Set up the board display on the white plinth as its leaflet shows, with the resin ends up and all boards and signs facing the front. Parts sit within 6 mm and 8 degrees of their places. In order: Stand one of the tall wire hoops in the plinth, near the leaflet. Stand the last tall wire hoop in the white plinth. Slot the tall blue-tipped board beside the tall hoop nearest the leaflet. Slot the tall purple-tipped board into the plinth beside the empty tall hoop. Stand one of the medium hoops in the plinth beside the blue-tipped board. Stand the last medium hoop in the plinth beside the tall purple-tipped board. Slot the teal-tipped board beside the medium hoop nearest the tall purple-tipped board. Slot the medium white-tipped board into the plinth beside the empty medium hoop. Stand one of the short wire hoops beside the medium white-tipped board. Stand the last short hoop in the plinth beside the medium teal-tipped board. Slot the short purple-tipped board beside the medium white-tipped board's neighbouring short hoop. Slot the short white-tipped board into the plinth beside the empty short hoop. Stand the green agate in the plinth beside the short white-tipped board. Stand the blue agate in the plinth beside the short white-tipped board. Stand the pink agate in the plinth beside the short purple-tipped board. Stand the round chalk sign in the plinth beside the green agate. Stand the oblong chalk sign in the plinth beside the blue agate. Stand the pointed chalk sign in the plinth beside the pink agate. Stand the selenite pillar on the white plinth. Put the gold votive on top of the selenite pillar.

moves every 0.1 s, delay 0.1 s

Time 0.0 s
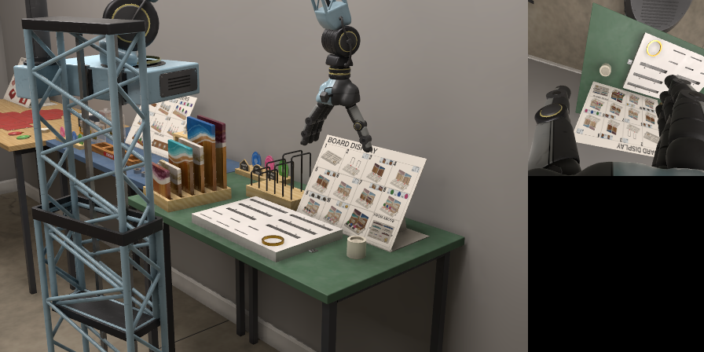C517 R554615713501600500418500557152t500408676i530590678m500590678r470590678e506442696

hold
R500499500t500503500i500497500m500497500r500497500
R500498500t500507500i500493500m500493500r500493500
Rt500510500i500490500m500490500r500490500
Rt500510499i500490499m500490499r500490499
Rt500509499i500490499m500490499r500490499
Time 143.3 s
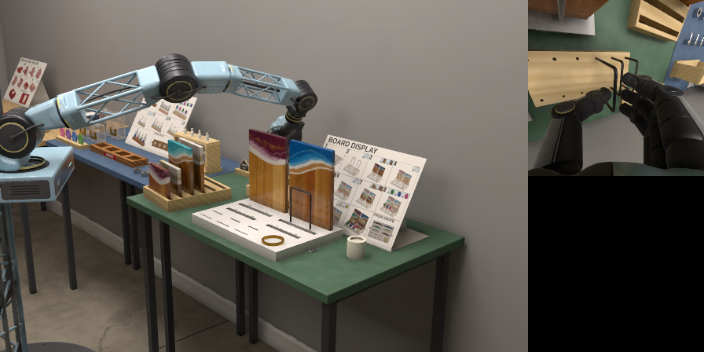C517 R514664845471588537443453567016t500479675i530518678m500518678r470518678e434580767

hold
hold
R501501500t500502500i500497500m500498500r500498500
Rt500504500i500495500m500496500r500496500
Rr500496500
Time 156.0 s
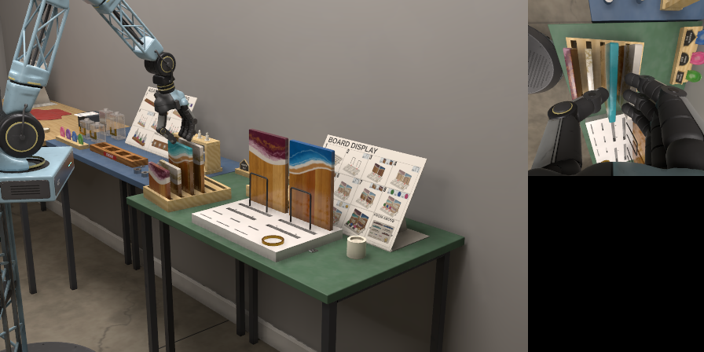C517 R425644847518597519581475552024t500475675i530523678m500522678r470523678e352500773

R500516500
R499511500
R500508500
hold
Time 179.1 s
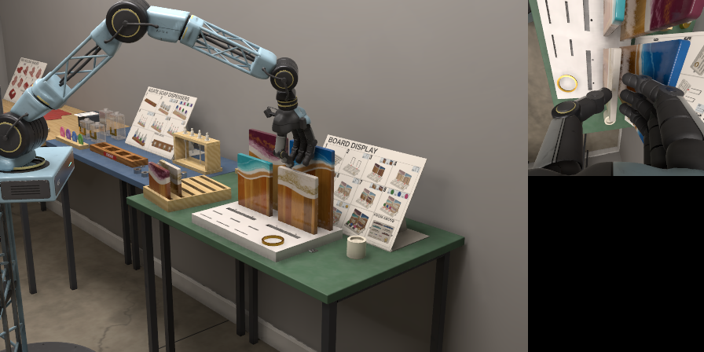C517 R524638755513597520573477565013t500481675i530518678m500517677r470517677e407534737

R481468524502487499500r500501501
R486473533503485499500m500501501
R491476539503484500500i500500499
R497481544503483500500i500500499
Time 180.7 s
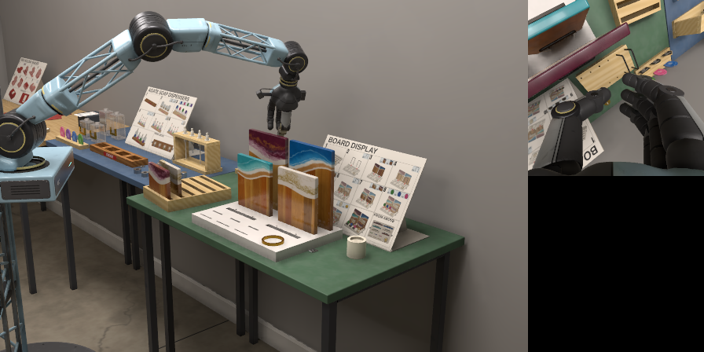C517 R516632824487591539484459590017t500479676i530519678m500519678r470518678e419547753

R493533544503482499500
R491534544504482499500
R491534541504483498500
R492533533503485498500
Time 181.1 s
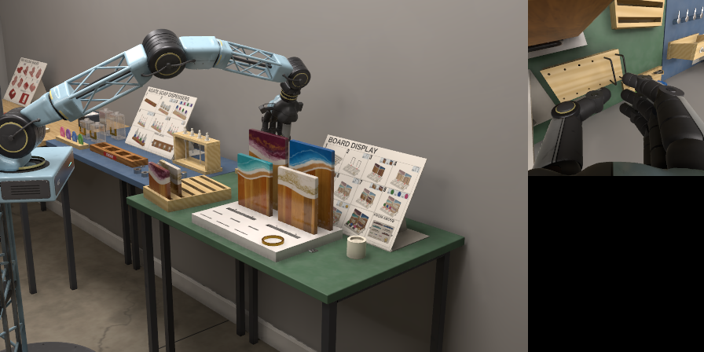C517 R512646842477589539460455580017t500479676i530519678m500519678r470518678e426561762

R493533525503486499500
R496533513503489499500
R498534504502492499500
R498530499501495499500
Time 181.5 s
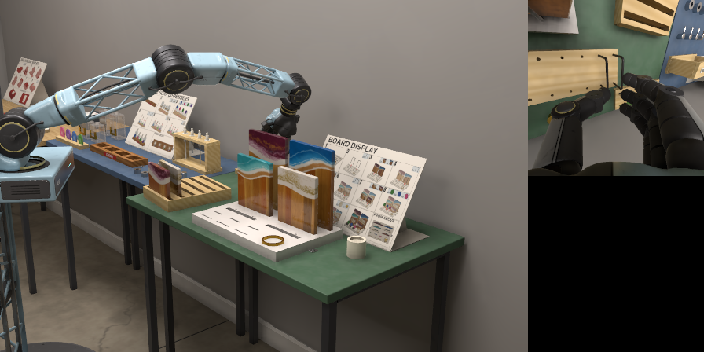C517 R510660851472588537445453570017t500479676i530519678m500519678r470518678e431573769

R497525498
R498516498
R499509499
R499505500500500500500
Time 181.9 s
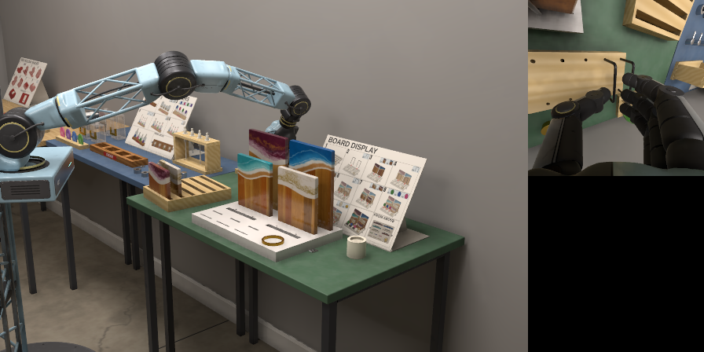C517 R509669850471588537443453567017t500479676i530519678m500519678r470518678e433578769

hold
R500500500
hold
hold
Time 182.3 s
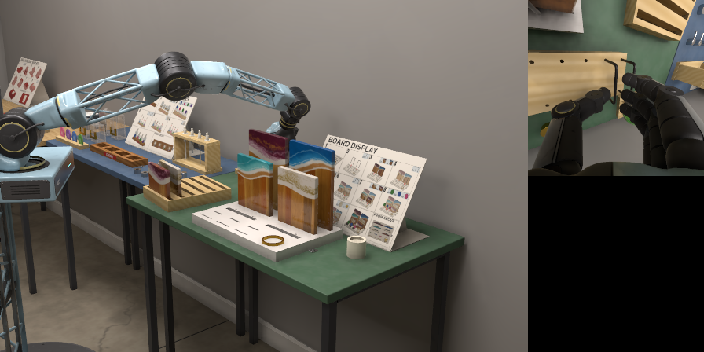C517 R509670851471588537443453567017t500479676i530519678m500519678r470518678e433579769

R499504501
R497509503
R495513505
R495512505
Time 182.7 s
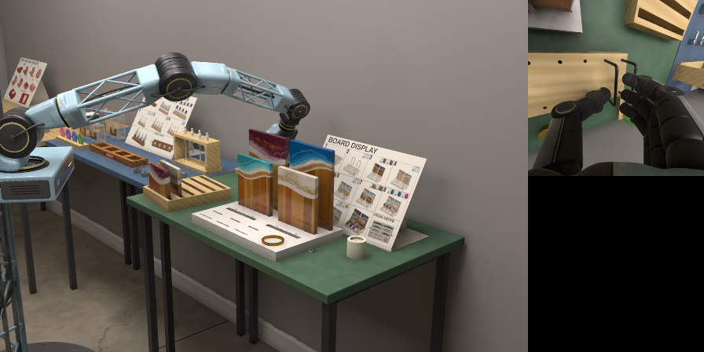C517 R508673851471588537443453567017t500479676i530519678m500519678r470518678e433579769

R497509504
R498506502
R499503501
hold
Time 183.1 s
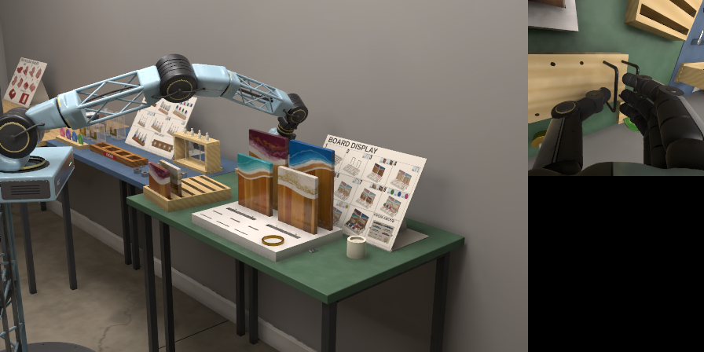C517 R507677853471588537443453567017t500479676i530519678m500519678r470518678e433581770

R500500500
hold
Rm500499500
Rt500504500i500497500m500496500r500496500
R501499501t500505500i500496500m500495500r500495500
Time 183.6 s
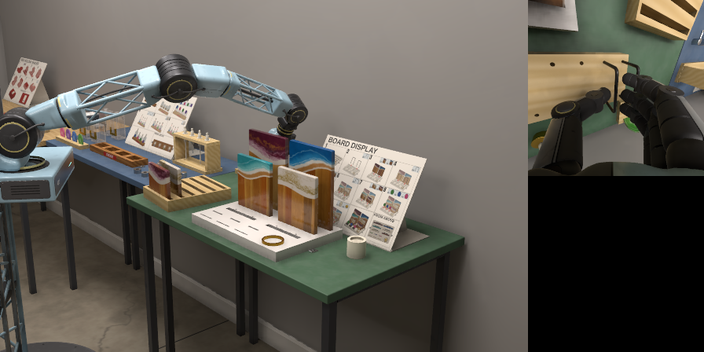C517 R507677853471588537443453567016t500479676i530519678m500518678r470518678e433581770

Rt500505500i500496500m500494500r500495500
Rt500505500i500496500m500494500r500495500
R500500500t500505500i500496500m500494500r500495500
Rt500505500i500496500m500494500r500495500
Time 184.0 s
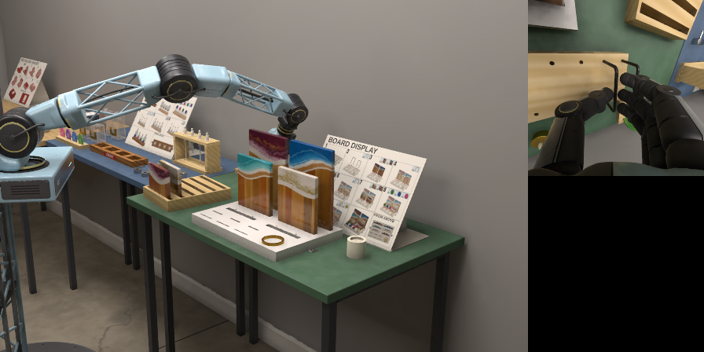C517 R507677853471588537443453567005t500484676i530514678m500512678r470513678e433581770

Rt500500499i500495500m500499499r500498500
Rt500499499i500495500r500499499
Rt500506497i500499499m500495498r500496498
Rt500515494i500496497m500491497r500493497
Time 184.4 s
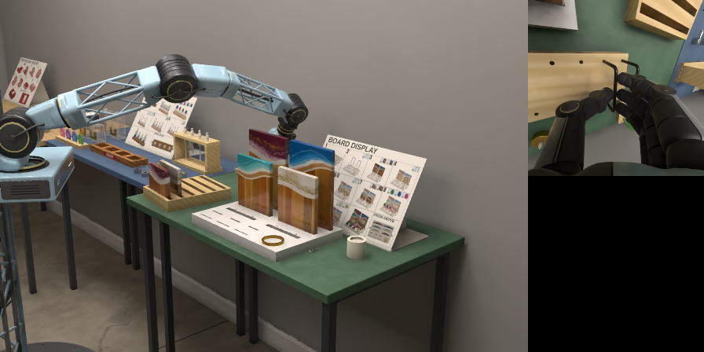C517 R507676853471588537443453567004t500484676i530510678m500511678r470510678e433581770

Rt500522491i500493496m500488496r500489496
Rt500522490i500491496m500487495r500488496
Ri500490496r500488495
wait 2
Rt500515493i500493497m500490496r500492496
Rt500504498i500498499m500497499r500498499
Rt500499500i500501500m500501500r500501500
hold
Ri500501500m500501500r500501500
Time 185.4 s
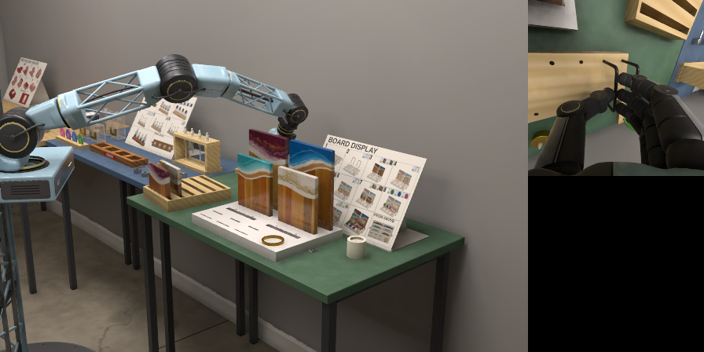C517 R507677853471588537443453567003t500485676i530512678m500511679r470511678e433581770

Rt500499500i500501500m500501500r500501500
Rt500497500i500503500m500503500r500503500
Rt500493500i500506500m500509499r500508500
Rt500493500m500507499r500507500
Rt500497500m500504499r500504499
Rr500501500
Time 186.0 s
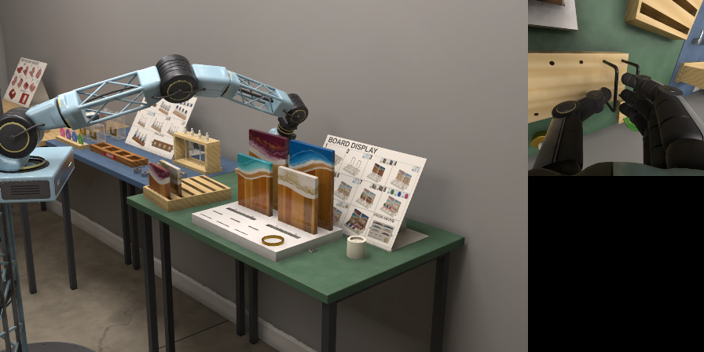C517 R507677853471588537443453567017t500479676i530518678m500519678r470518678e433581770

hold
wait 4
R500501500t500502500i500498500m500499500r500497500
Rt500505500i500495500m500496500r500494500
R499501500t500505500
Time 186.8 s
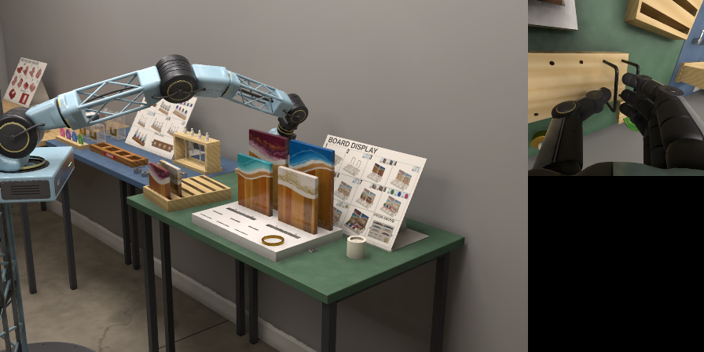C517 R507677853471588537443453567015t500480676i530518678m500518678r470517678e433581770

Rt500505500i500495500m500496500r500494499
R500500500t500505500i500495500m500496500r500494499
Rt500505500i500495500m500496500r500495500
Rt500500499i500498500m500496500r500501500
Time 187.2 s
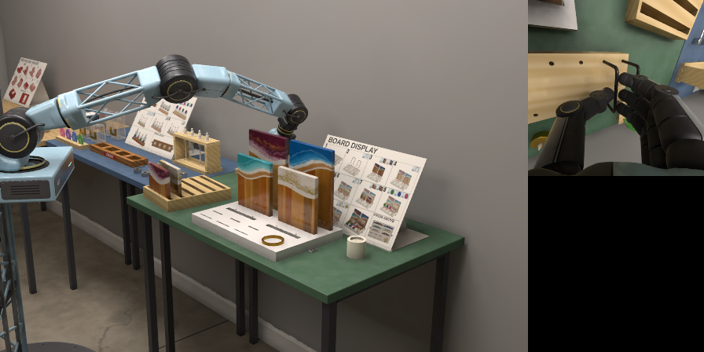C517 R507677853471588537443453567005t500485676i530512678m500513678r470511678e433581770

Rt500499499i500500499m500496500r500501499
Rt500502499i500499499m500501500r500498499
Rt500510497i500495499m500498499r500494499
Rt500510496i500495498m500497498r500494498
Rt500502499i500498499m500498499r500499499
Rt500498500i500501499m500500501r500501499
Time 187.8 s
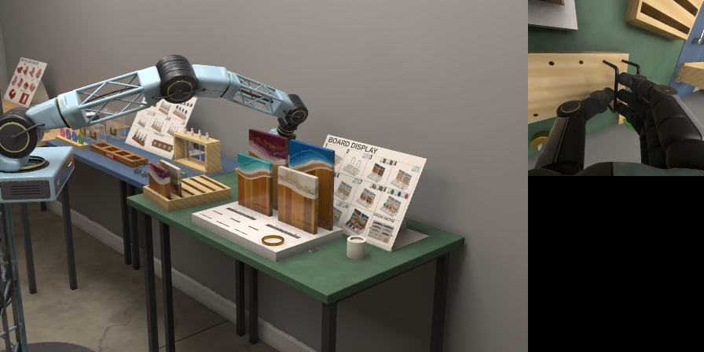C517 R507677853471588537443453567002t500486676i530511678m500511678r470511678e433581770

Rt500497500i500501500m500501501r500502500
Ri500502500m500501500r500502500
Rt500498500i500502500m500501500r500502500
Rt500496500i500504500m500503500r500504500
Rt500496500i500505500m500506500r500505500
hold
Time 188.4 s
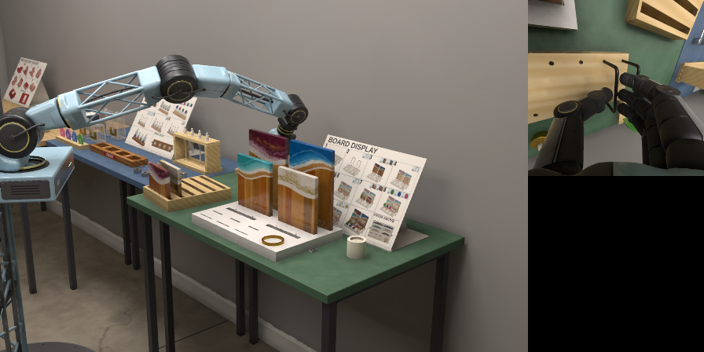C517 R507677853471588537443453567009t500481676i530515678m500514678r470515678e433581770

hold
hold
Rr500501500
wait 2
R499502501
R498503502
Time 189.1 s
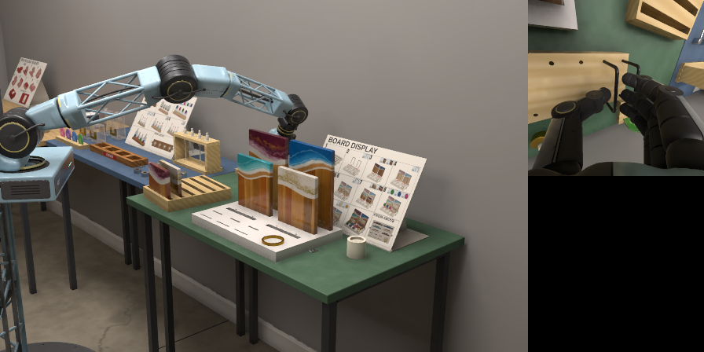C517 R507677853471588537443453567016t500479676i530518678m500518678r470518678e433581770

R499503501
hold
hold
hold
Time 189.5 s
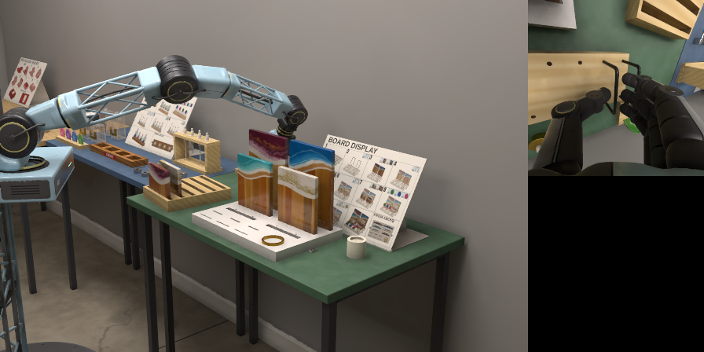C517 R507678854471588537443453567016t500479676i530518678m500518678r470519678e434582771

Rt500502500i500499500m500498500r500499500
Rt500505500i500495500m500494500r500495500
hold
Rt500505500i500495500m500494500r500495500
Rt500505500i500495500m500494500r500495500
Rt500505500i500495500m500494500r500495500
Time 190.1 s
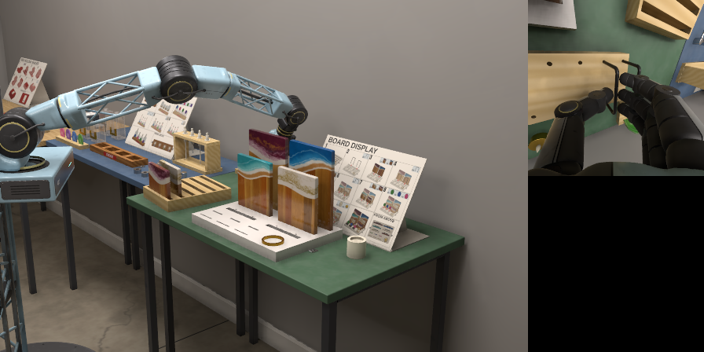C517 R507678854471588537443453567006t500484676i530514678m500513678r470514678e434582771

Rt500505500i500495500r500495500
Rt500501500i500499500m500498499r500499500
Rt500508496i500496498m500495497r500497498
Rt500516492i500493496m500491495r500493496
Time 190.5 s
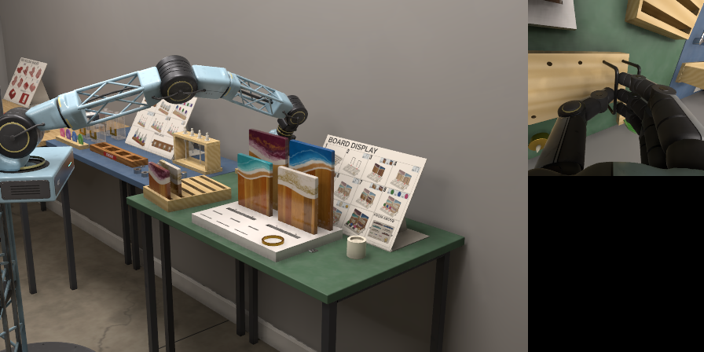C517 R507678854471588537443453567000t500486677i530510679m500509679r470510678e434582771

Rt500521489i500490495m500488494r500490495
Rt500516492
Rt500512494m500486495
Rr500498500
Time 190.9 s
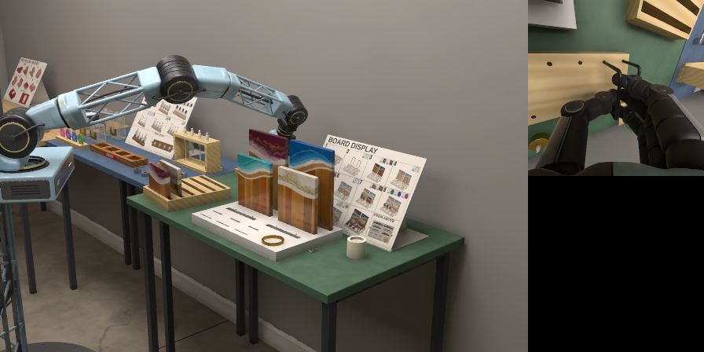C517 R507678854471588537443453567000t500496672i530502674m500512679r470502674e434582771

Ri500498500
hold
Rm500483493r500498499
Rt500512494i500498499
hold
Rt500509496m500487495r500499500
Rt500503499i500499500m500495499
Rt500499500i500501500m500501500r500501500
hold
Rt500499499i500502500m500500499r500502500
Rt500499499i500502500m500500499r500502500
Rt500497500i500504500m500502499r500503500
Rt500491501i500510501m500505499r500509501
Rt500488503i500513503r500512503
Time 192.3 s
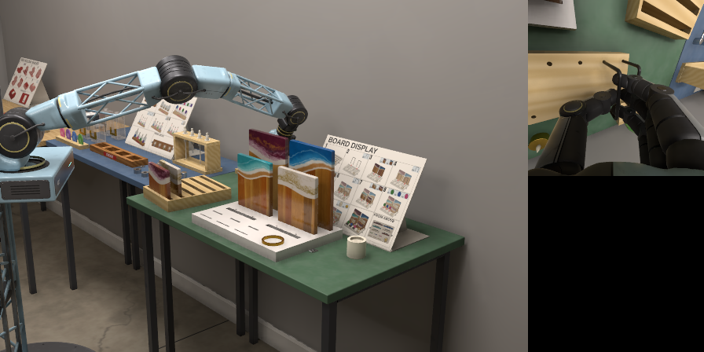C517 R507678854471588537443453567000t500494672i530503674m500515680r470503674e434582771

Rt500489503i500511503m500503499r500511503
Ri500507502r500508502
Rt500495501i500504501
Rt500497501
